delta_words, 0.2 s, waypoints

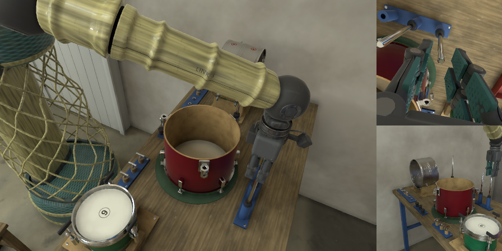R 190 529 379, -1 100 0, -46 0 -89, 30. Base. Camera 1556, 1 70 71, 100 -2 0

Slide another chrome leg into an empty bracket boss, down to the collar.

R right 1 down 35 away 1 tipaway 0 B500500500
